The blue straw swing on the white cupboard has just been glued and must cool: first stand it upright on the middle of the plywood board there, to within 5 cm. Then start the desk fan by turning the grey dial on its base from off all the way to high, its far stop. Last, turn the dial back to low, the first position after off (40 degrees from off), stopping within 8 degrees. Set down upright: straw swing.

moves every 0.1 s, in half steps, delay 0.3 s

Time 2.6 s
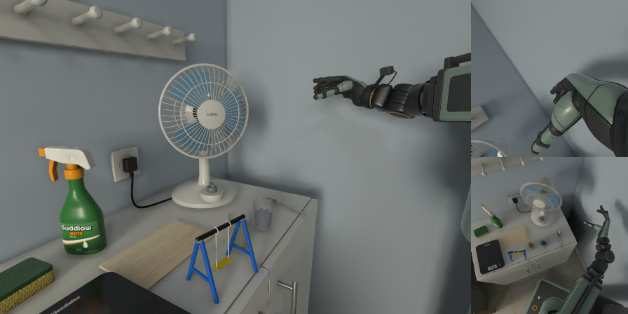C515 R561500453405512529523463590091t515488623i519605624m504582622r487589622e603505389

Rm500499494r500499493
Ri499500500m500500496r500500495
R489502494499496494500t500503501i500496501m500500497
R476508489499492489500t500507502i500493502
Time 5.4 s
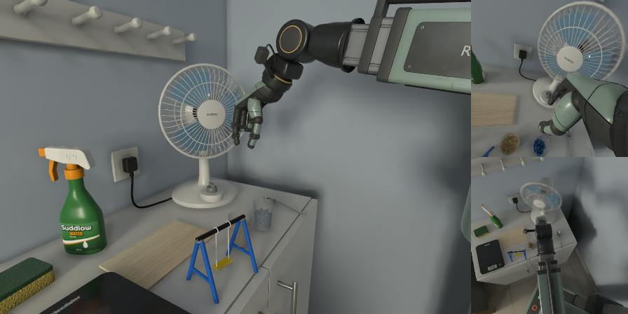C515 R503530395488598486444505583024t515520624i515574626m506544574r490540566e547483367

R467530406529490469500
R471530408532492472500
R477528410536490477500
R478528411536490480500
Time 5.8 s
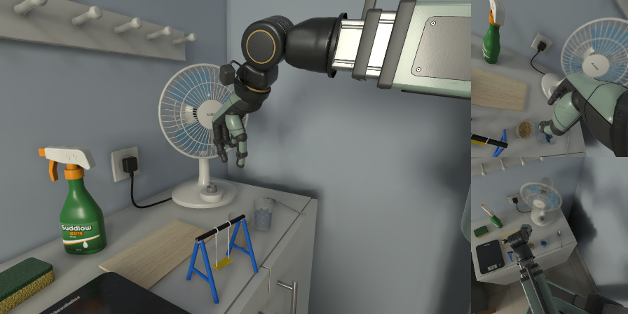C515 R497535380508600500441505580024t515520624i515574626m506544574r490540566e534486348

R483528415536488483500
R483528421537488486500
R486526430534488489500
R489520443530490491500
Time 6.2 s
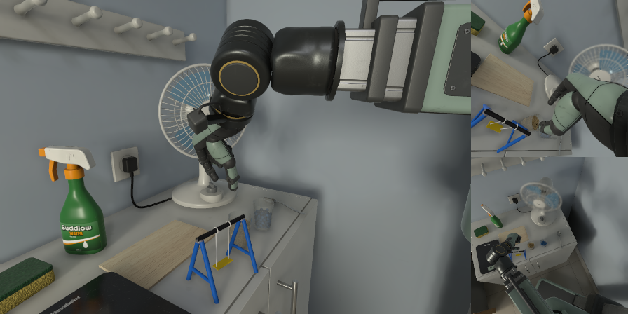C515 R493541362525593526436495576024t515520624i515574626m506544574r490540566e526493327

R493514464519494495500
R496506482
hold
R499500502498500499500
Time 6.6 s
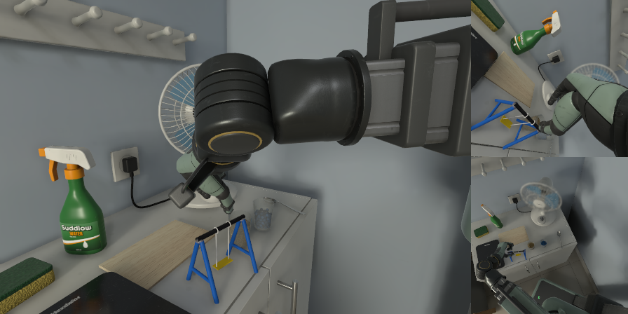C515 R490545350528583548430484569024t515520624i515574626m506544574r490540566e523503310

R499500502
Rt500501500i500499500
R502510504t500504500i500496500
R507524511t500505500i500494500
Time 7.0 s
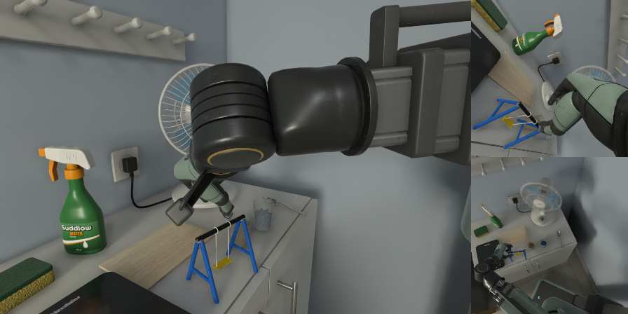C515 R490546349529582550429483569024t515520624i515574626m506544574r490540566e522504308

R510540516t500505500i500494500
R510550516t500501500i500498500
R507550513t500505499i500494499m500500498r500500498
R505540509t500501500i500499500m500499500r500499500
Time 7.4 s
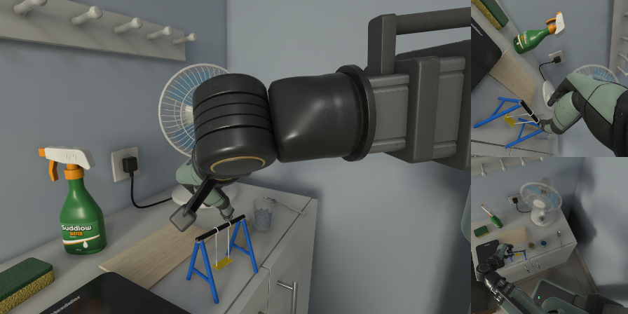C515 R491548350529582549429484569019t515523624i515571626m506544574r490540566e523506308

R503526505t500501500i500497500m500500501r500500501
Ri500501500m500500501r500500501
hold
Ri499500500
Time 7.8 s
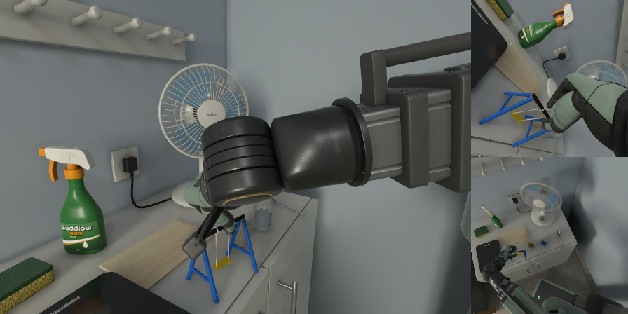C515 R493557352529582549429484569013t515527624i515566625m506543574r490540566e524513310

Rt500503500i500496500
Rt500505500
Ri500495500
Rt499504500i500495500
Rt499504500i500495500
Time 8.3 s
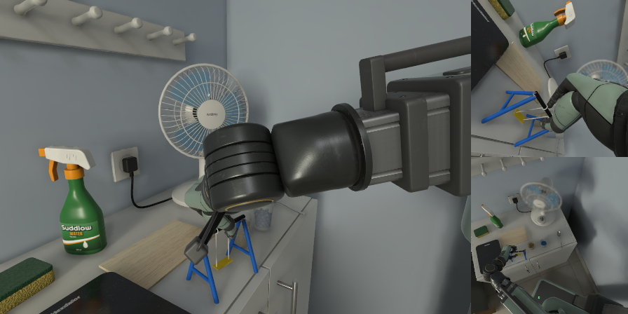C515 R493558352529582549429484569012t515527624i515565626m506543574r490540566e525514311

Rt500504500i501495500
Rt500504500
Rt500501500
Rt501505499i501494498m500500499r500500498
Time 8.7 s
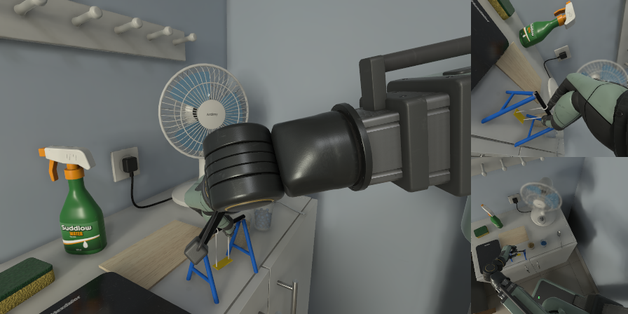C515 R493558352529582549429484569005t515532624i516560626m506543574r490540566e525514311

Rt501507498i501492497m500500497r500500497
R497494500r500500497
R497484500m500500497r500500497
R499470502m500500497r500500497
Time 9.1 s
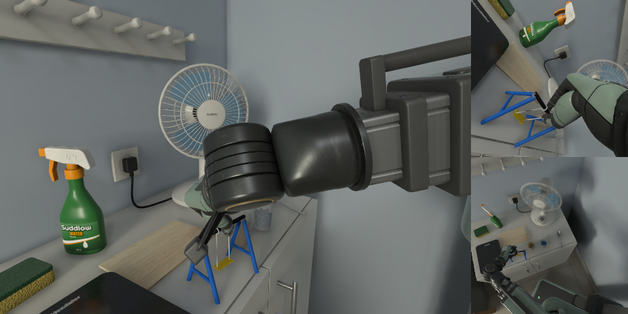C515 R493558352529582549429484569000t515535624i516556626m506543574r490540566e525514311

R500458500m500500497r500500497
R500462500501500498500m500500497r500500497
hold
Rm500500497r500501498
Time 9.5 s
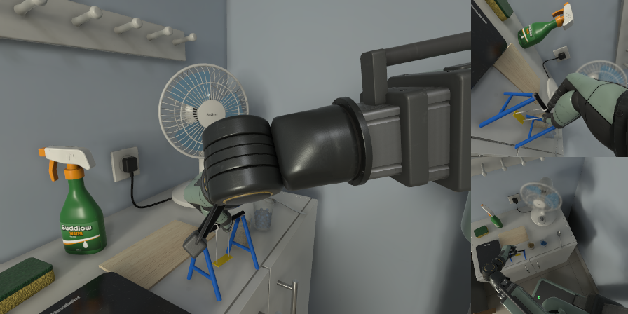C515 R493556353529582549429484569000t515536624i516554625m506543570r490540562e524512311

R497498500
hold
Rt501507498m500501498r500501499
hold
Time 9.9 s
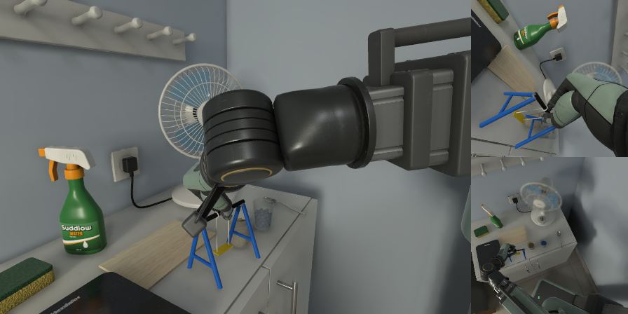C515 R493551353529582550429484569000t515536624i516554625m506544566r490541558e525508310

R496500502
R477498510
R453498521500498500500
R424498532500498503500
R405498540
R396496545503498502500
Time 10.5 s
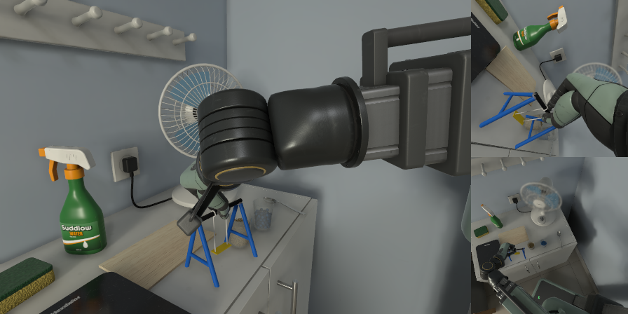C515 R492551353529582550429484569000t515536624i516554625m506545564r490542557e523508311

R394496547503498502500
R397500546503498502500
R405508540502498504500
R436526526
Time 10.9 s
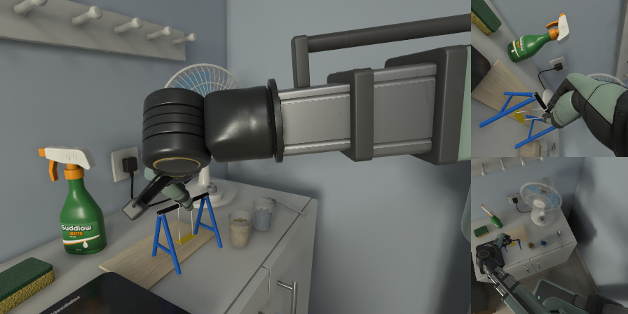C515 R473550361528582551429482568000t515536624i516554625m506545564r490542557e508508316

R470538512
R493534502
R500522500
R500510500
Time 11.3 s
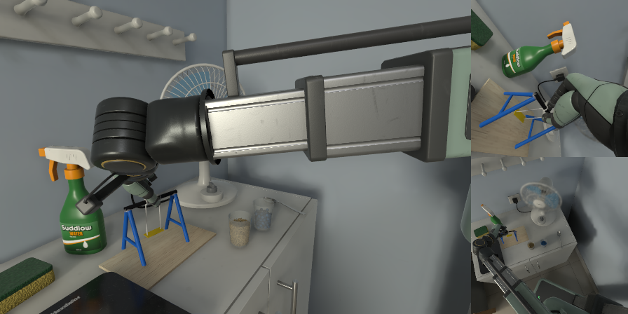C515 R458552368526582552428481567000t515536624i516554625m506545564r490542557e492511322

hold
hold
hold
hold
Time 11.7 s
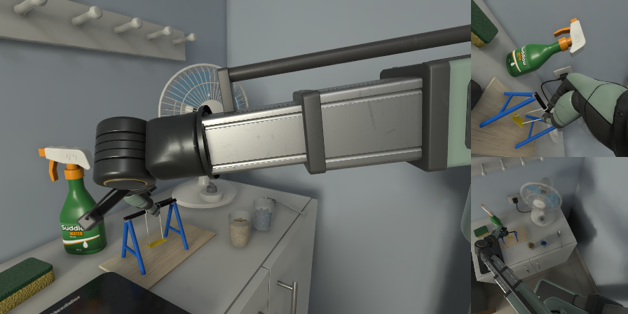C515 R458557368526582552428480567000t515536624i516554625m506545564r490542557e491515323

hold
hold
hold
hold
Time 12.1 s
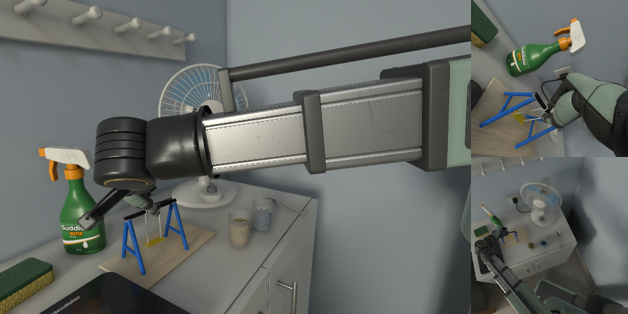C515 R458557368526582552428480567000t515536624i516554625m506545564r490542557e491515323

hold
Rt500505498i500496499
Rt500502500i500498500
Rt500499500i500500499
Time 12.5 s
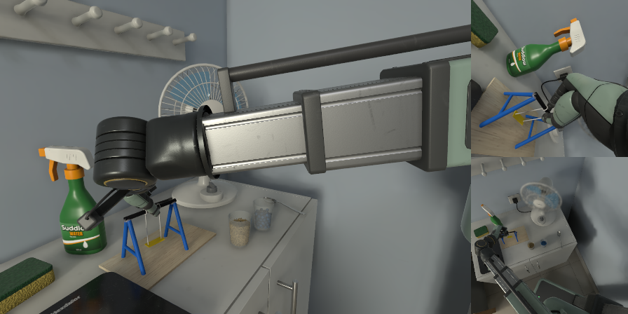C515 R458557368526582552428480567000t515536624i516554625m506545564r490542557e491515323

Ri500500499
Rt500499500i500501500
hold
Rt501497500i500503500
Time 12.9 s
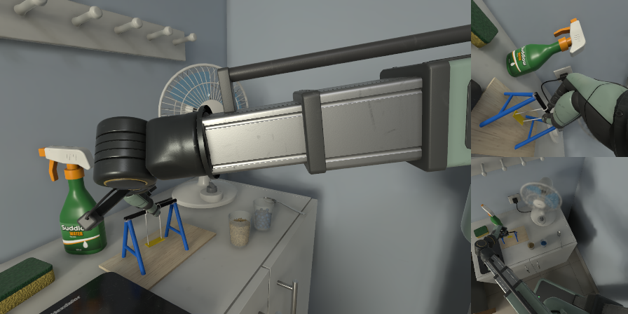C515 R458557368526582552428480567000t515535624i516555625m506545564r490542557e491515323

Rt501496500i500504500
Rt500497500i499505500m500500502r500499502
Rm500498504r500499505
R498498499i499502500m500498505r500499506
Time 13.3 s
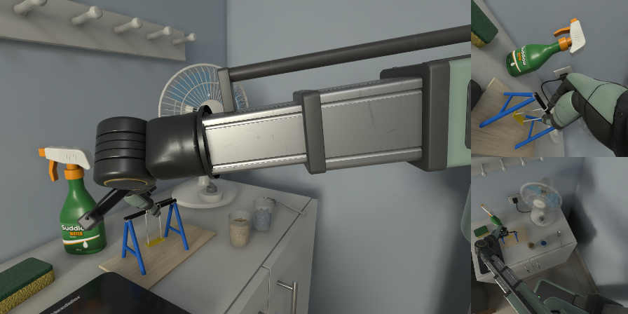C515 R458557368526582552428480567003t515533624i516557625m506545564r490542557e491515323

R498484496t500497500i500505500m500498504r500499506
R497466495500498500500t500493500i500508500m500499504
R498442499501492498500t500490500i500510500m500500502
R503428505503486500500t500489500i499511500m500500502r500500501
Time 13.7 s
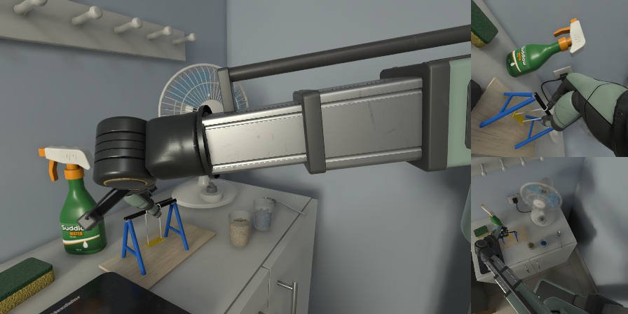C515 R458557368526582552428480567006t515531624i515561625m506543568r490541562e491515323

R514428521504474498500m500501502
R523438536507464498500m500501503
R528448545508458496500i500501500
R528454545508456496500
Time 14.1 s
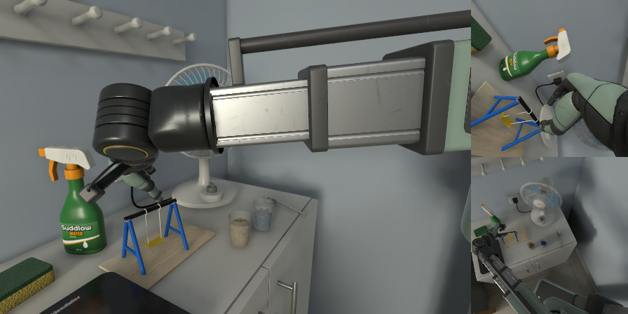C515 R457546368523581554424480562023t515520624i515574625m507542572r490540565e493508323

R528458545507456498500
R528462548507456498500
R528466548507456498500
R528470548510456497500
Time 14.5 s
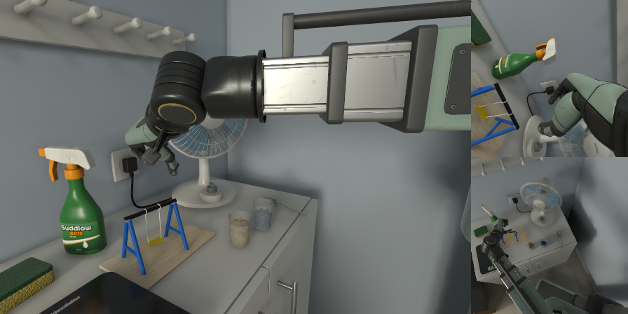C515 R462536376509578562410480539028t515517624i515576625m507543574r490540566e506500330

R528476548510458497500
R528482548508458496500
R528488548508456496500
R529494551508456496500
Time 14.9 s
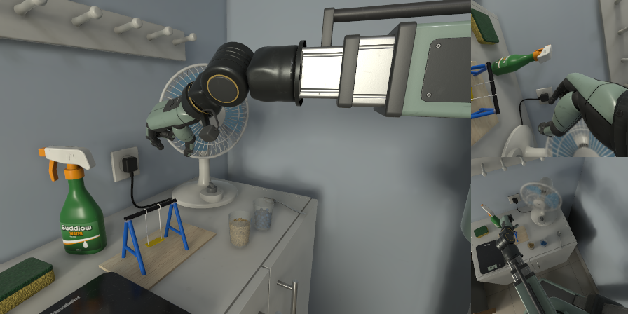C515 R467530385492575566403480511028t515517624i515576625m507543574r490540566e520496342

R527502549507456498500
R527508549507456498500
R526516548507456498500
R526520548510456497500
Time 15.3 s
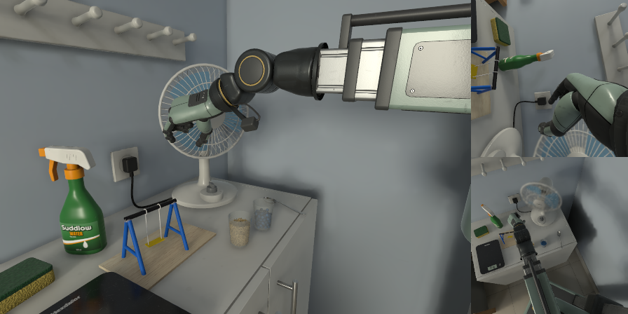C515 R472528395476572565403483483028t515517624i515576625m507543574r490540566e531494354

R526528548510456497500
R527536549508454496500
R527542549507454498500
R526548551507456498500
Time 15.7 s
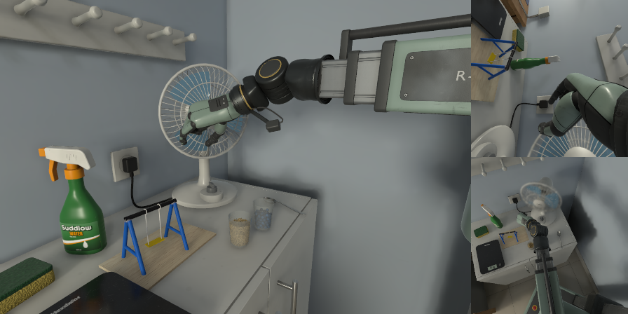C515 R477531404459570559412486456028t515517624i515576625m507543574r490540566e538497370

R526554551508458496500
R526560551508458496500
R526564551507456495500
R527568549507456495500
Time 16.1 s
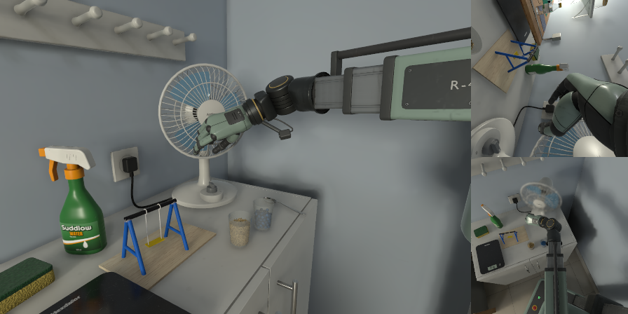C515 R482540413444568548428490431028t515517624i515576625m507543574r490540566e543503387

R526572551507456495500
R526574551508458496500
R521564545507464495500
R517550534505472497500
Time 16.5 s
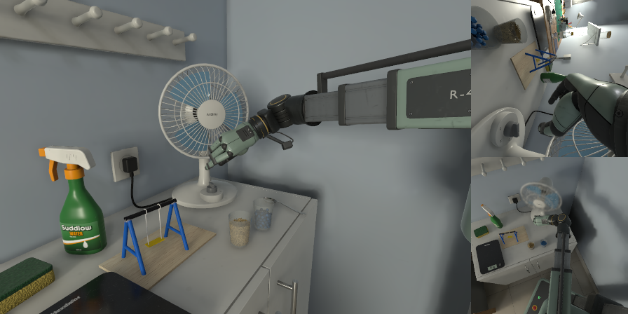C515 R487552422434567534450495414028t515517624i515576625m507543574r490540566e544512406

R510530520502482497500
hold
hold
hold
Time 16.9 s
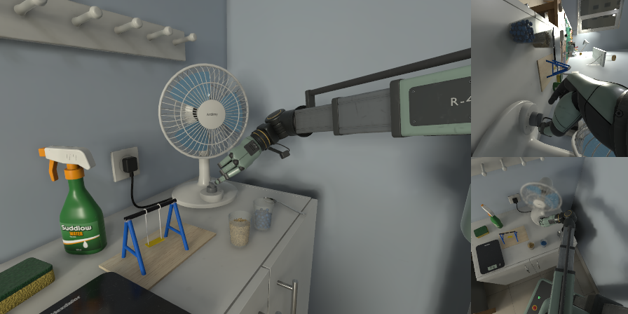C515 R490563430429567522470499405028t515517624i515576625m507543574r490540566e544521423

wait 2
R497498498
hold
R497498498
hold
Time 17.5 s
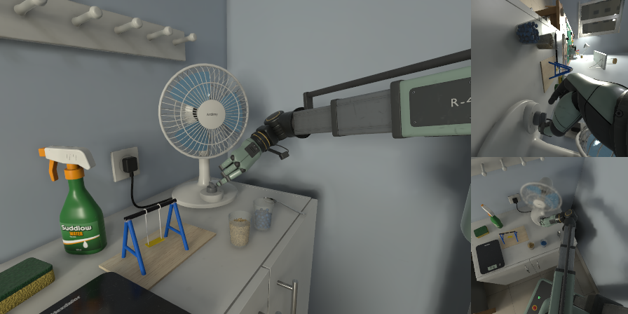C515 R491564430429567520472500404028t515517624i515576625m507543574r490540566e543523425

R498498499
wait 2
R487508500
R476518504501498498500
R465528508
R463530509502498501500
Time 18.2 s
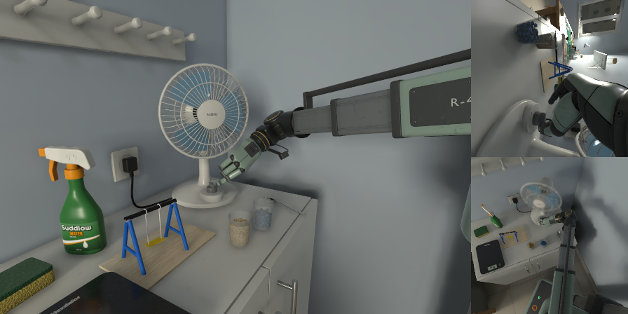C515 R490564430429567520472500404028t515517624i515576625m507543574r490540566e543522425

R468526505
R478520503
R488510503
R494504501
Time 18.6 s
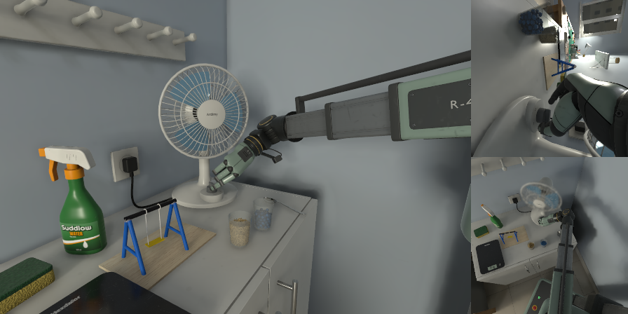C515 R485569431429567520473500404028t515517624i515576625m507543574r490540566e538526427

hold
Rt500504500i500497500
Rt500507500i500493500
Rt500510500i500490500
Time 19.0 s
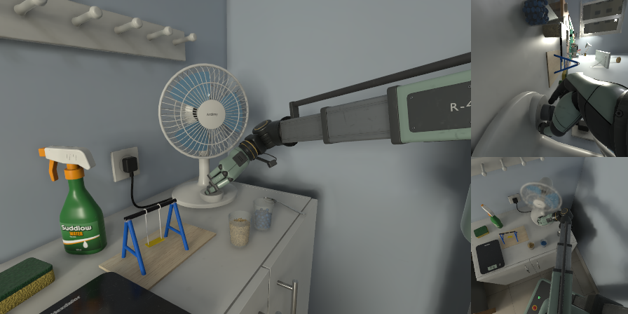C515 R482571432428567520473500404028t515517624i515576625m507543574r490540566e536529428

Rt500511500i500489500
R498498499t500502500i500497500
Rt500506498i501495498m500500499r500500499
Rt502516495i503486495m500500497r500500497
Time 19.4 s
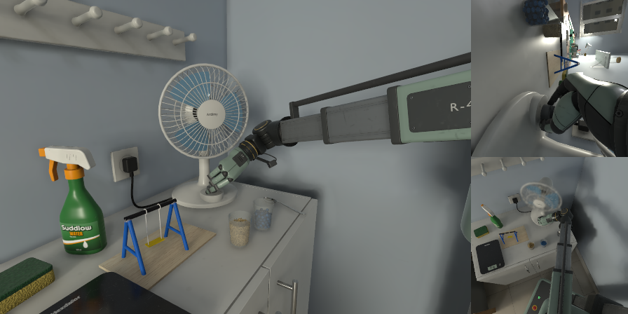C515 R482572432428567520473500404016t515524625i515568625m507543574r490540566e536529428

Rt502524492i503478492
R500498497500504500500m500500497r500500497
R501498496500514500500t502525492i504477492m500500497r500500497
R499498494500526500500m500500497
R498498493500536500500m500500497r500500497
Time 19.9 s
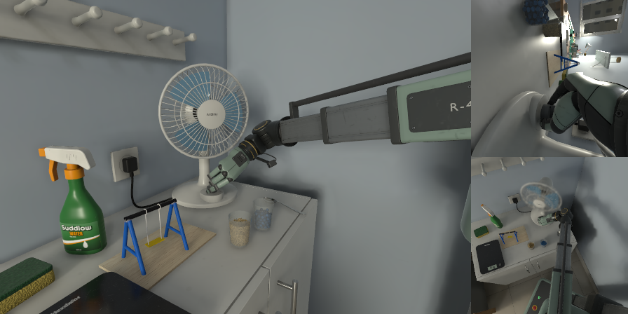C515 R482571432428567520473500404013t515526624i515566625m507543572r490540563e535529428

R498498493500542500500m500500497
R498498493501546498500m500500497r500501497
R498498493501546498500
R498498493500546500500t504526491m500500497
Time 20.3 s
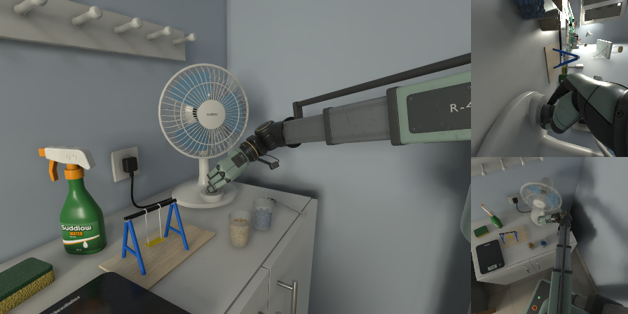C515 R482571432432567529460500408013t514526624i516565625m507543568r490540560e537529422

R498498493502546501500i503479492m500501498r500501499
R498498493502546501500
R496498492503546500500
R496498492501546498500m500501499r500501499
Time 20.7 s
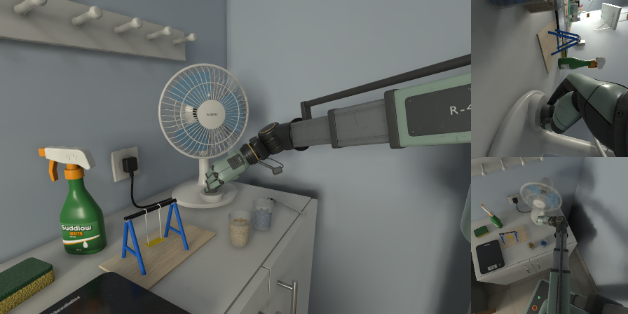C515 R482571432442567545439500421013t515526624i516565625m507543565r490541557e539528410

R496498492500546500500
R495500493500546500500
R496500492500544500500
R496498492501538498500
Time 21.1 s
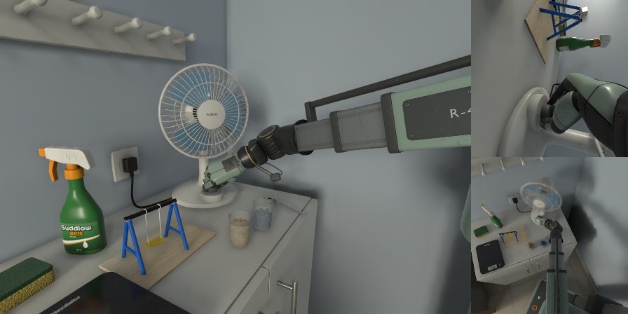C515 R482571432459567562416500445014t515526624i516565625m507545563r490542556e538528398

R497498495501532498500
R497498495500528500500
R498500493500524500500
R498500493500522500500
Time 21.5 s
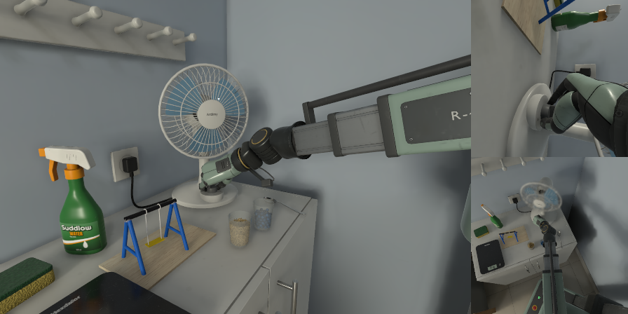C515 R482571432478567571405500470014t515526624i516566625m507545563r490543556e534527389

R498498493501520498500
R497498495501518498500t506525491
R497498495500516500500
R498498493500516500500
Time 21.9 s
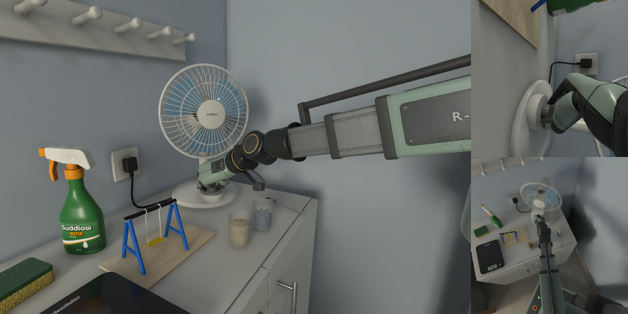C515 R481572432490567573401500486014t514527624i516566625m507545563r490543556e531527384

R498500493500516500500
R498500493500516500500
R497500495500518500500
R497498495500520500500
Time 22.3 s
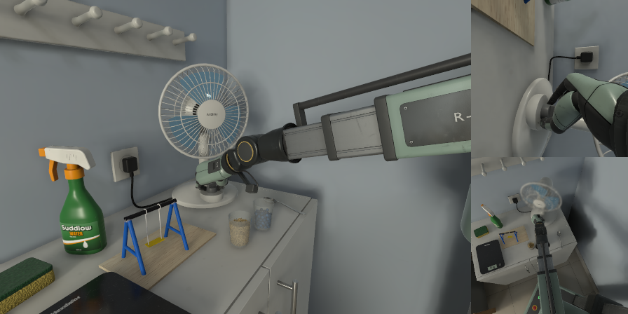C515 R481571432498567574400500497014t515526624i516566625m507545563r490543556e528527381

R497498495500522500500
R495498493501526498500
R495500493501530498500
R494500495500536500500
